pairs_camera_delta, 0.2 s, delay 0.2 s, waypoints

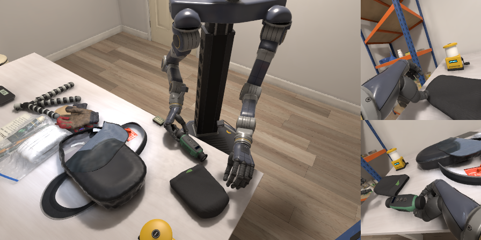R 5 75 1016, 50 86 -8, -79 42 -45, 21, tips 15 21 125, 16 68 126, 6 46 62, -10 43 56, -22 41 51. L 165 208 803, -41 91 3, -7 -6 100, 45, tips 15 -16 124, 21 -77 126, 4 -77 125, -13 -77 122, -28 -79 109. Camera 1547, 1 -72 -69

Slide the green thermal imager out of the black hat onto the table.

R: position x=+22 y=+12 z=-9 rotation rx=+0.5 ry=+0.7 rz=+1.9 grip=-15 thumb thumb_x=+2 thumb_y=+16 thumb_z=-3 index index_x=+1 index_y=-15 index_z=-4 middle middle_x=+0 middle_y=+0 middle_z=+0 ring ring_x=+0 ring_y=+0 ring_z=+0 little little_x=+0 little_y=+0 little_z=+0 | L: position x=+12 y=-32 z=-2 rotation rx=+1.6 ry=+1.1 rz=-0.6 grip=+1 thumb thumb_x=+0 thumb_y=+0 thumb_z=+0 index index_x=+0 index_y=+0 index_z=+0 middle middle_x=+0 middle_y=+0 middle_z=-1 ring ring_x=+0 ring_y=+0 ring_z=+0 little little_x=+0 little_y=+0 little_z=+0
